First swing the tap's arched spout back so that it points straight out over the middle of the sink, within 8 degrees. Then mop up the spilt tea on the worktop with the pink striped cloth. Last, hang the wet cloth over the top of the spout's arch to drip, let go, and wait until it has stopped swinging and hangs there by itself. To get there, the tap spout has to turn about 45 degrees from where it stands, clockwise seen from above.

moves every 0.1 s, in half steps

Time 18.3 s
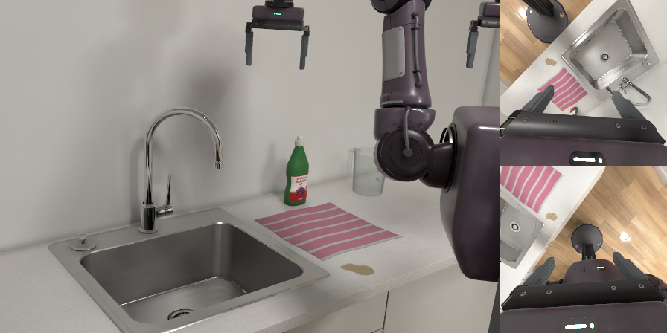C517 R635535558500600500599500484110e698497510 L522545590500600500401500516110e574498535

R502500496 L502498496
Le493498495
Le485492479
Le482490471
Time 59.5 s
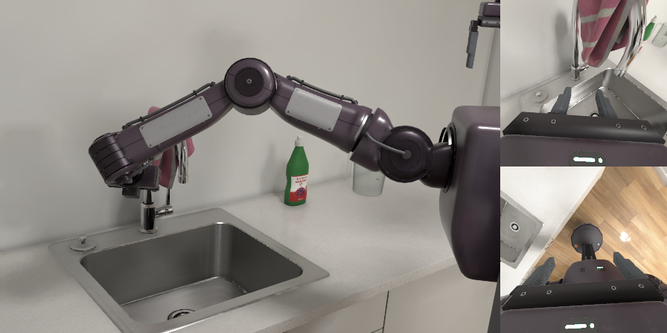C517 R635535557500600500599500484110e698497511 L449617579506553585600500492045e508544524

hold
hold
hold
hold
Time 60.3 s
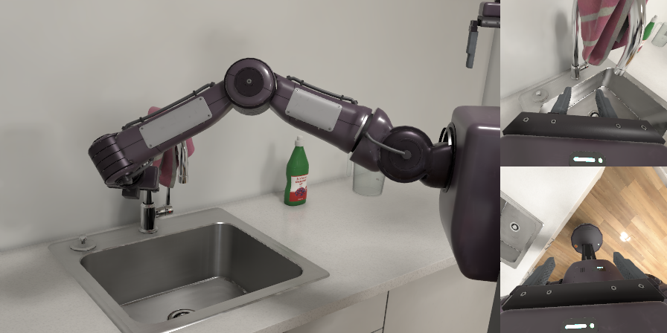C517 R635535557500600500599500484110e698497511 L449617579506553585600500492045e508544524

hold
hold
hold
hold
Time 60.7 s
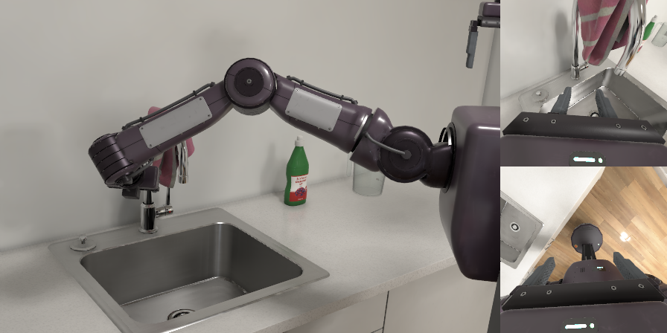C517 R635535558500600500599500484110e698497511 L449617579506553585600500492045e508544524

hold
hold
hold
hold
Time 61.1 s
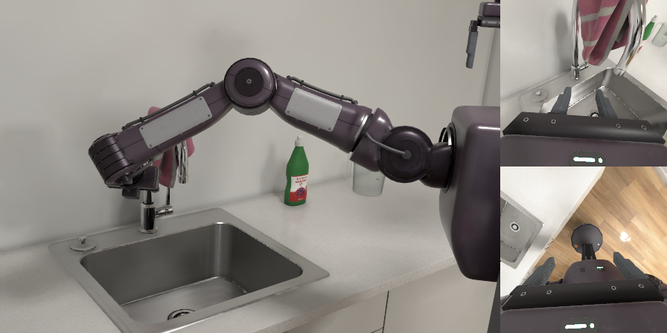C517 R635535557500600500599500484110e698497511 L449617579506553585600500492045e508544524

hold
hold
hold
hold
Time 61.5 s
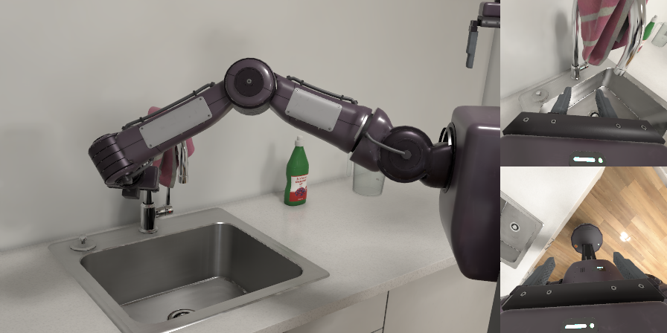C517 R635535557500600500599500484110e698497511 L449617579506553585600500492045e508544524

hold
hold
hold
hold
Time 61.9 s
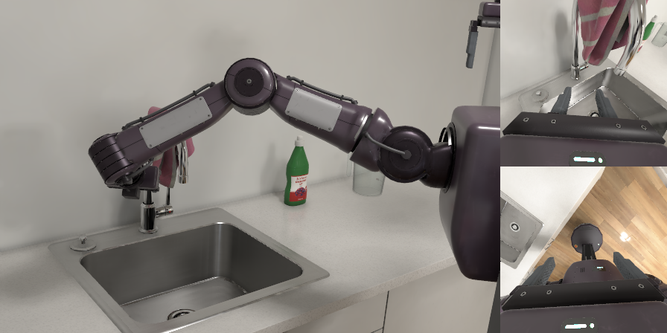C517 R635535557500600500599500484110e698497511 L449617579506553585600500492045e508544524

hold
hold
hold
hold
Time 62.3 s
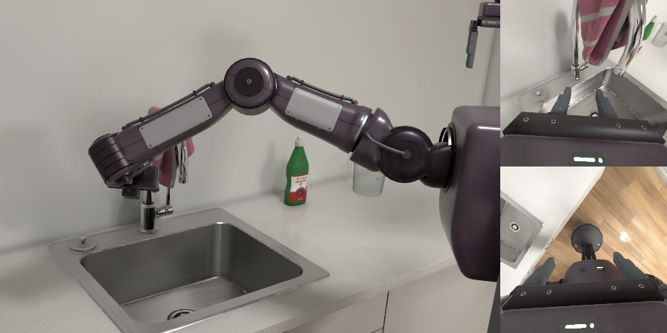C517 R635535557500600500599500484110e698497511 L449617579506553585600500492045e508544524

hold
hold
hold
hold
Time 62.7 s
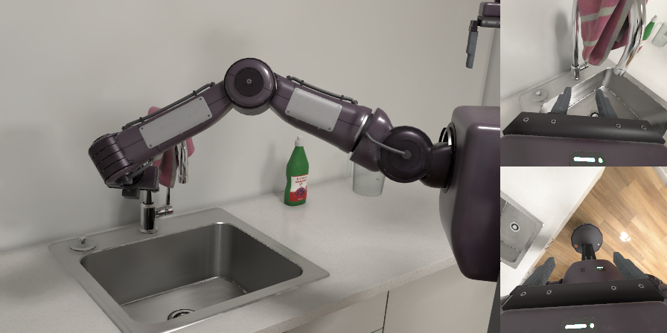C517 R635535557500600500599500484110e698497511 L449617579506553585600500492045e508544524

hold
hold
hold
hold
